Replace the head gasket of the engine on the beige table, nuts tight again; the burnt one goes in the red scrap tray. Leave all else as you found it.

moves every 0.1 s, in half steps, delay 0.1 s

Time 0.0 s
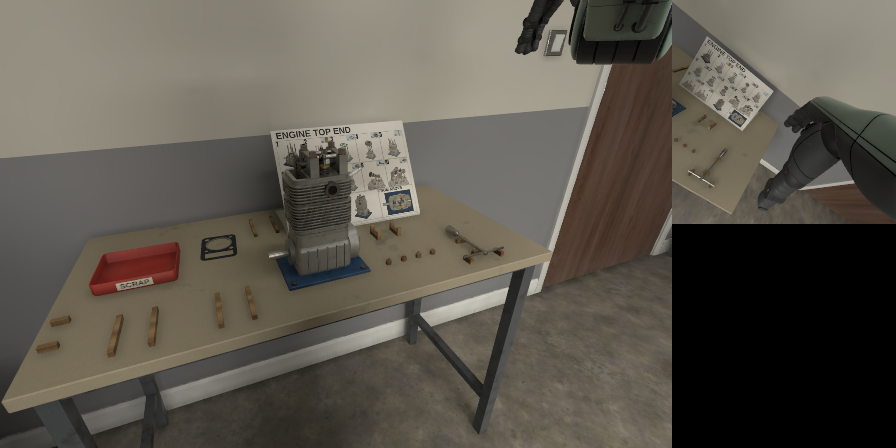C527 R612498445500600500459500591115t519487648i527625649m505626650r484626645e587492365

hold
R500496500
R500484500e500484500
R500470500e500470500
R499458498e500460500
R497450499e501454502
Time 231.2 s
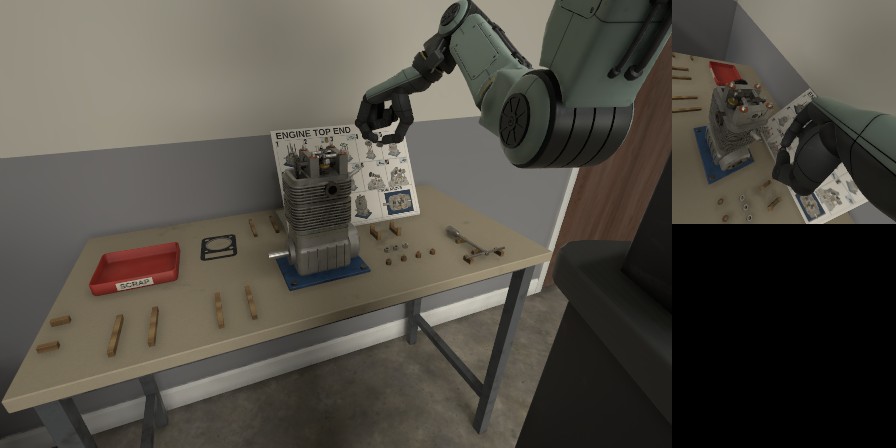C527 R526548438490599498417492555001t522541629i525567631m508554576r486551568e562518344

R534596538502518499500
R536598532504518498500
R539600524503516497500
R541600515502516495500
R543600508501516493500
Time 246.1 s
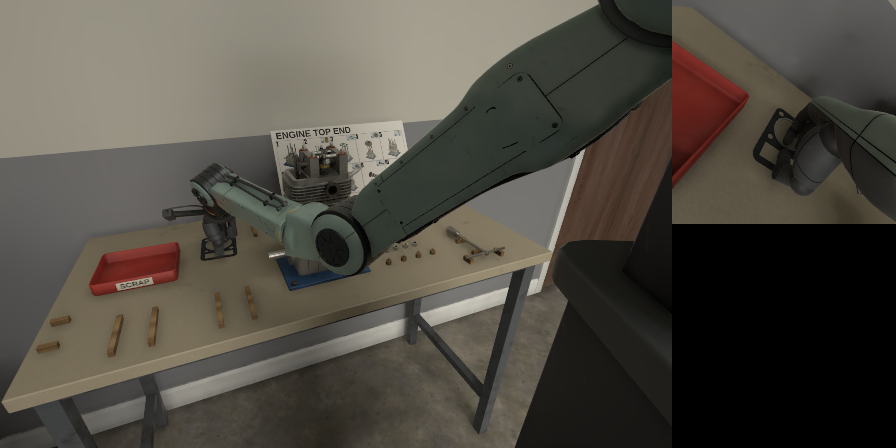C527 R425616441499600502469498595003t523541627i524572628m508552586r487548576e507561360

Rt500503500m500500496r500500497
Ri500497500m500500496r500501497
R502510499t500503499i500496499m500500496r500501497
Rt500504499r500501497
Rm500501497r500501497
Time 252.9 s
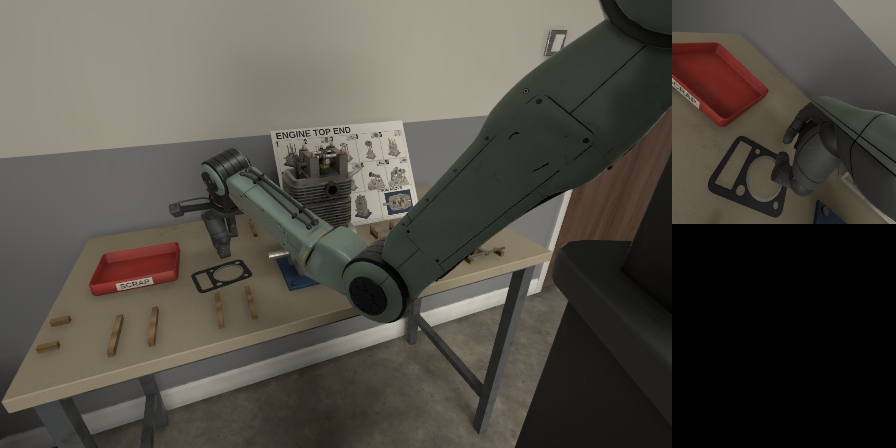C527 R433605422500600502448499585007t522538629i524575631m508553589r487548580e519573349

hold
R500500500500500500500
hold
hold
hold
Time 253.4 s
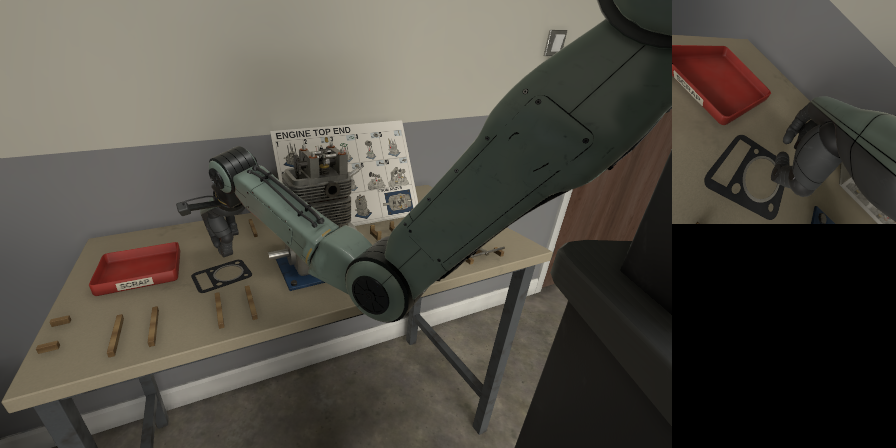C527 R433605423499600501445498583007t522538629i524575631m508553589r487548580e520573350

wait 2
R500528500
R500552500
R500552500
R500536500
R502520499
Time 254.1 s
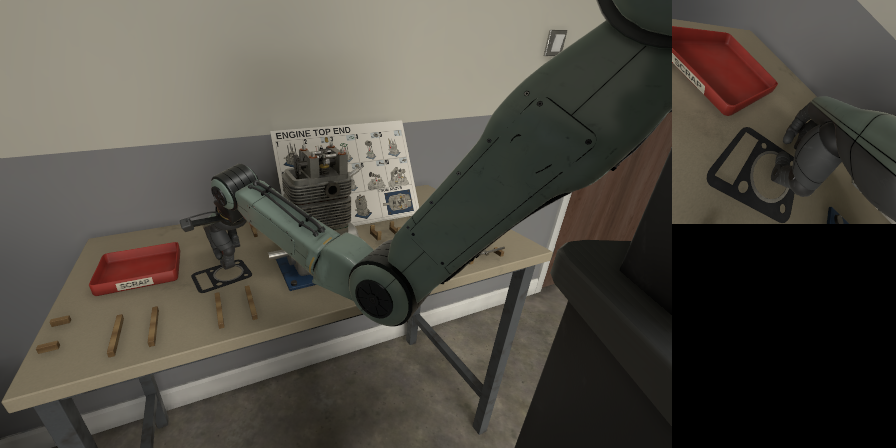C527 R433614423499600501445499583007t522538629i524575631m508553589r487548580e521574349

hold
hold
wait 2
R500504500
R500506500
R500508500
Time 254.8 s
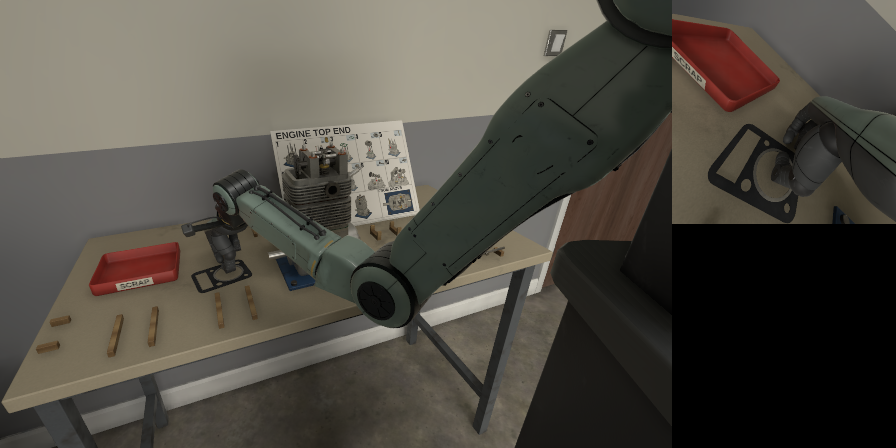C527 R433616423499600502445498583007t522538629i524575630m508553589r487548580e522574349

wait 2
Ri499500501
hold
Rt499499500
Rt500499500
hold
Rt500503500i500497500
Rt500504500i500496500
R501508497t500504500
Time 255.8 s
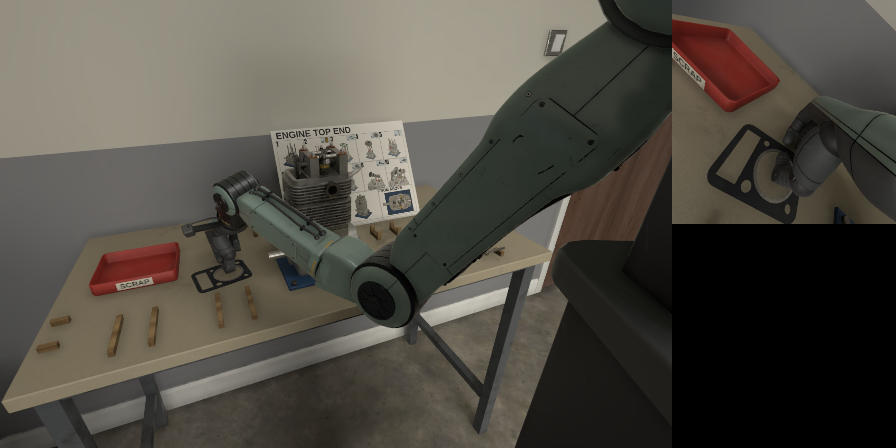C527 R433616423499600502445498583005t522539628i524573630m508553589r487548580e522574349

Rt500503501i500496501
R502508499i500496501
Rt500498500i500501500
Rt500500499i500499499m500500499r500500499
Rt501503498i501497498m500500496r500500496
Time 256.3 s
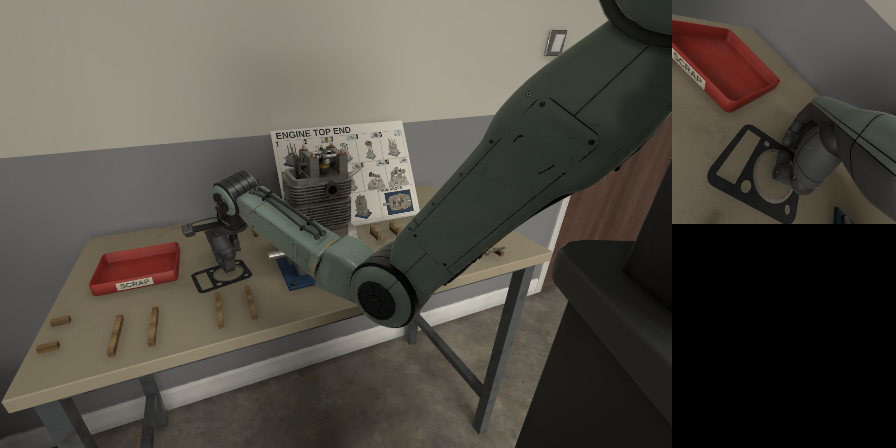C527 R433616423499600502445498583001t522541629i524570630m508553589r487548580e522574349

Rt501504498i501496498
Ri501496499m500500496r500500496
Rt500505499i500495499m500500496r500500497
Rm500500496r500500497
Rm500500496r500500497
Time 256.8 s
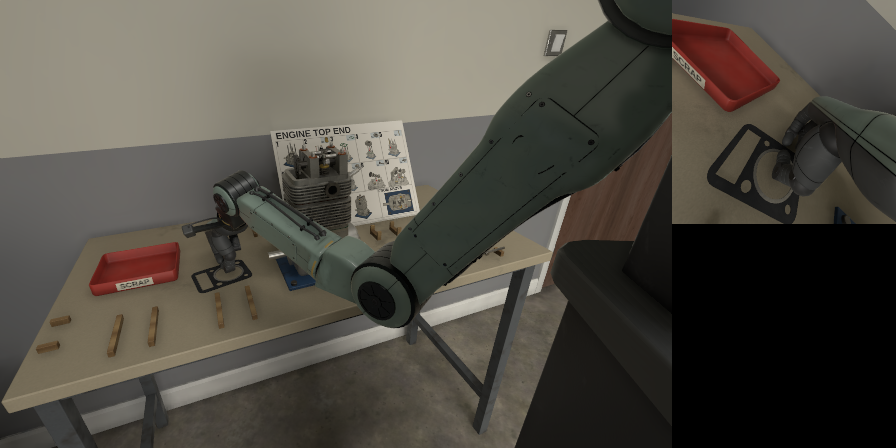C527 R433616423499600502445498583002t522541628i524570630m508553583r487548574e522574349

R502510499t501505498i501495498m500500496r500501497
hold
Rm500500497r500501497
hold
R504508498499510498500m500501498r500501497
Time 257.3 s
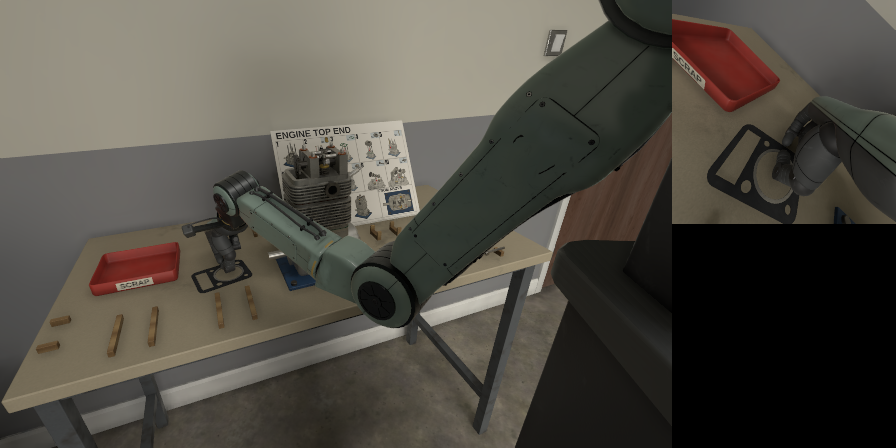C527 R433616423499600502445498583002t522541628i525570630m508553578r487549570e522574349

R508508499499524498500
R511506500499534498500
R511506500499538498500m500500499r500502499
R511506500500538500500
R510506498500536500500
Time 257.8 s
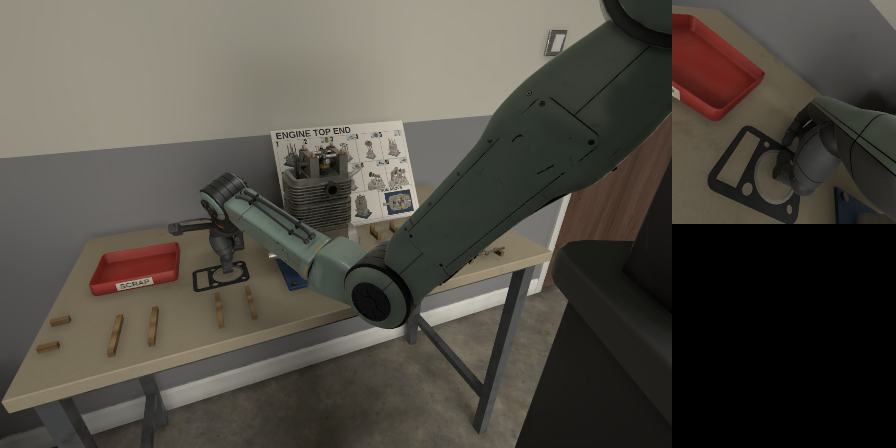C527 R435616423499600501469498595002t522541628i525570630m508554576r486551567e519574348

R510508498499536498500
R509508496501538497500
R511506495501538497500
R510506493499538498500
R508506494499538498500
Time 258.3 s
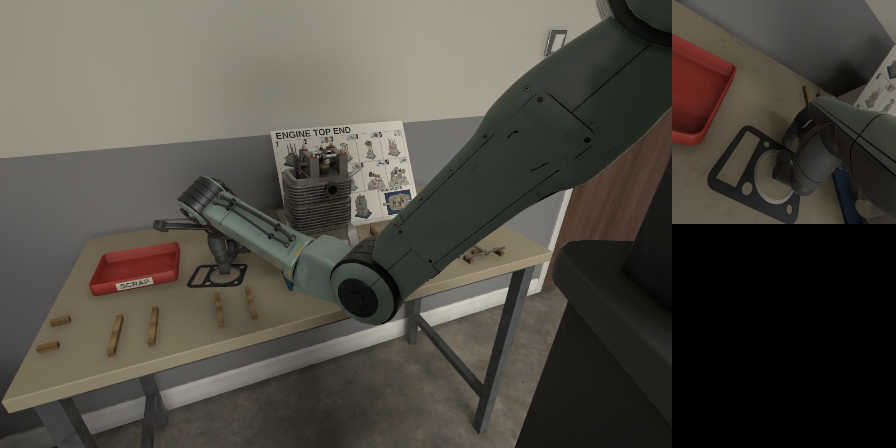C527 R437616423499600502503498600002t522541628i525570630m508554576r486552567e514571347

R508506492499538498500
R507506490499538498500
R507506490499536498500
R507506490499536498500
R506506489499538498500
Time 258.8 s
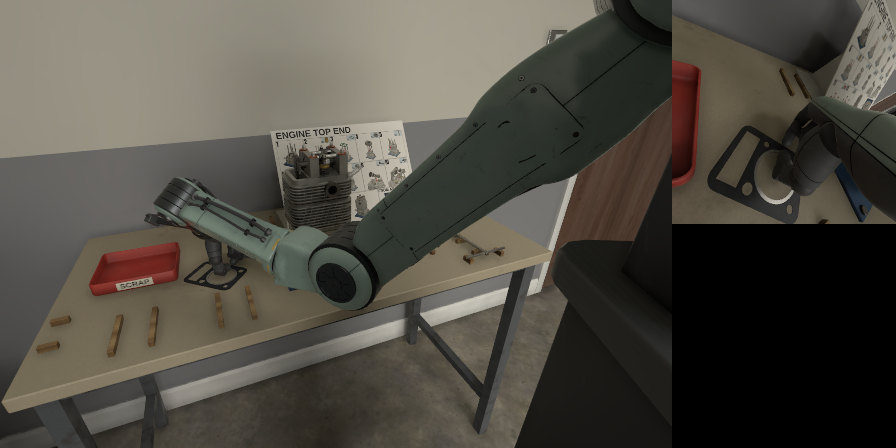C527 R438616421500600502535498594002t522541628i525570630m508554576r486552567e507566348

R503506488499538498500
R501506488499538498500
R501506487497538499500
R501506487497536499500
R501506488499528498500
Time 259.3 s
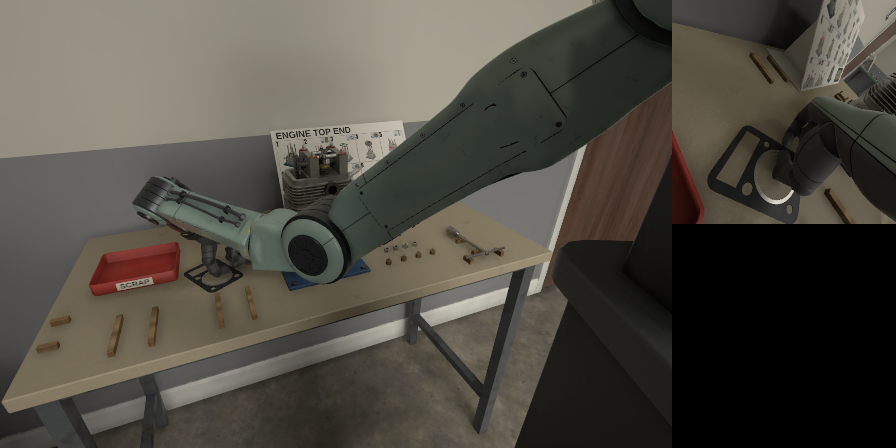C527 R439616418500600501568499573002t522541628i525570630m508554576r486552567e498558351

R501506493499514498500
hold
hold
R500500500500500500500
hold
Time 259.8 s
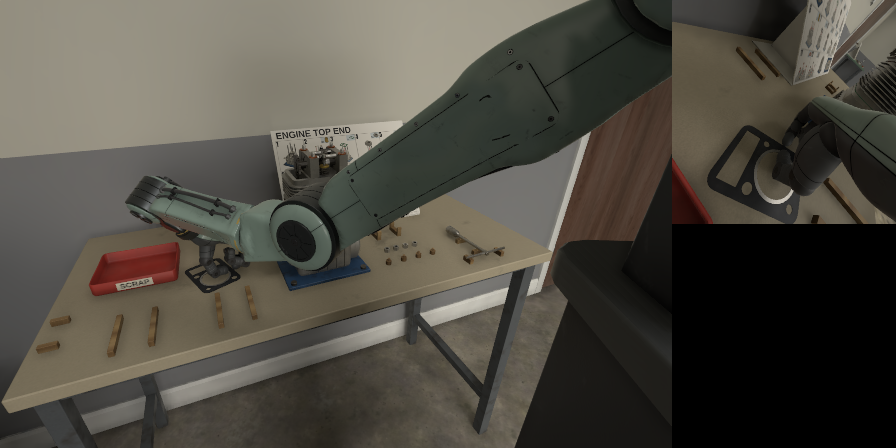C527 R439616417501600501575498566002t522541628i525570630m508554576r486552567e494553353

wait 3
Rt500502499i500498499
Rt500499500i500501500
hold
Rt500499500
Rt500498500i500502500
Rt500496500i499503500
Ri499503500
Ri500502500
hold
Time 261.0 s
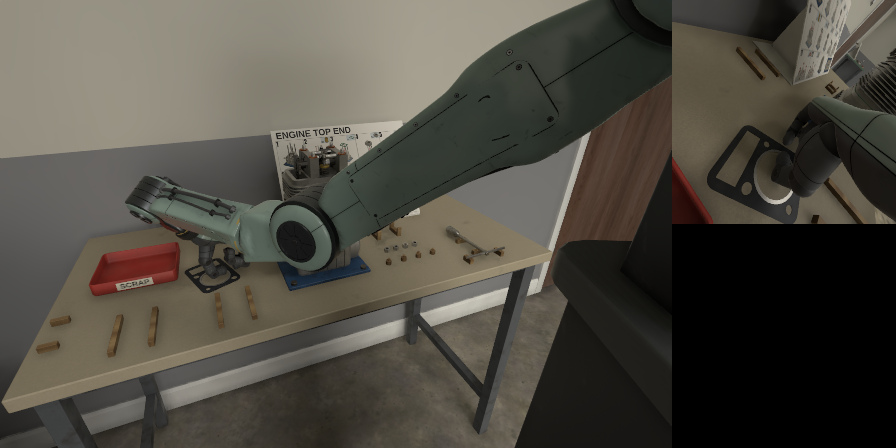C527 R439616417501600501575498566007t522537628i524573630m508554576r486552567e494554353

hold
R500494500
R502486499499498498500
R497478499497484499500t500501501i499501501m500499505r500498505
R489474500498468501500m500499507r500497507
R483478501501448502500m500500507r500497509
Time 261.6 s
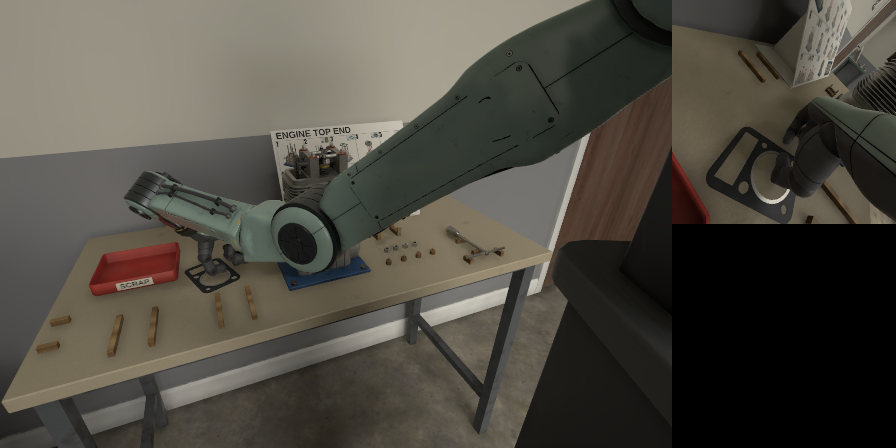C527 R438613417501600501571499570008t522536628i524574630m508553577r487551568e495555352

R481486502500430500500i500501500m500500507r500499507
R479488503500422500500m500500507r500500505
R477488503500420500500m500500503r500500503
R477490503501420502500m500500503
R479490503499424503500
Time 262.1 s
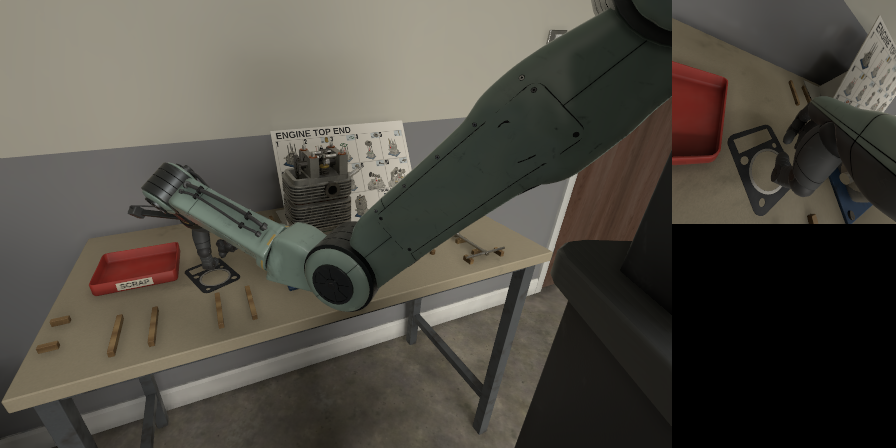C527 R433609417501600500514499599008t522537629i524575630m508553588r487549579e507567347

R479488503501428502500
R479488503501428502500
R481490502499434503500
R484492503500446504500
R488494503502462504500
